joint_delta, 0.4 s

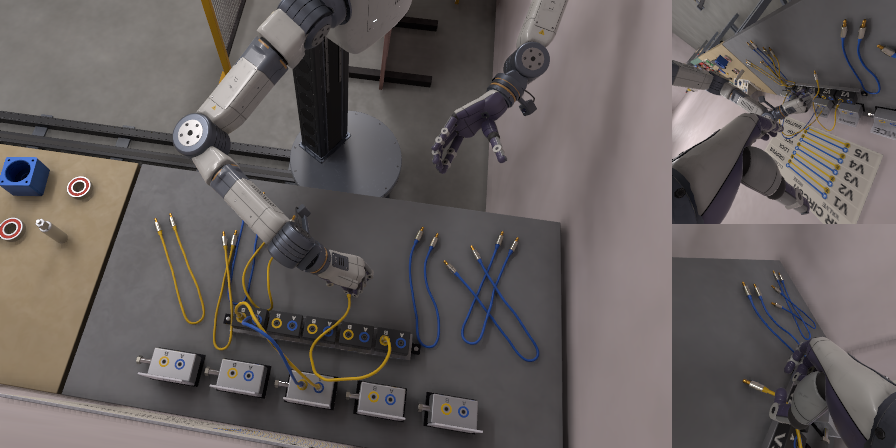R joints -13 71 18 91 96 -60 -59, 483 -536 81, 19 -13 -97, 71 70 5, 13, tips 17 27 106, 17 66 108, 7 44 74, -10 40 66, -21 39 60. L joints 116 5 -118 87 39 19 -42, 540 -250 330, 55 -84 2, 71 48 52, 96, tips 15 12 123, 21 -106 124, 4 -106 125, -13 -107 122, -28 -104 102. Torso joints 709. Base. Camera 680 -779 1184, -27 28 -92, 74 67 -1

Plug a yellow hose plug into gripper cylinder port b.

R548486426455510503455498t500501499i500498499m500500500r500500499l500500499 L500500500500500501500500t500500500m500500500 B500500500
